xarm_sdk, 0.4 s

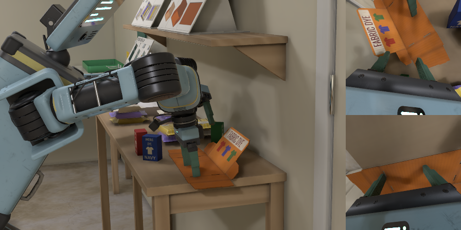R 493 -159 15, 12 0 -99, 3 100 0, 100. L 576 26 84, 12 -55 -82, -62 60 -50, 71. Base. Camera 116 -1608 461, 22 96 -20, 97 -23 -3
right.set_servo_cartesian([492.8, -158.6, 14.6, 180.0, 7.0, 178.2])
right.set_gripper_position(773)
left.set_servo_cartesian([575.6, 26.5, 84.4, -149.0, -15.8, -143.3])
left.set_gripper_position(547)
base.move(0.0, 0.0, 0.0)

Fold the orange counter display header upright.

right.set_servo_cartesian([491.8, -158.1, -0.4, 179.5, 6.5, 178.9])
left.set_servo_cartesian([600.4, 26.2, 79.8, -166.7, -35.7, -110.8])
left.set_gripper_position(850)
base.move(0.0, -0.1, 0.0)
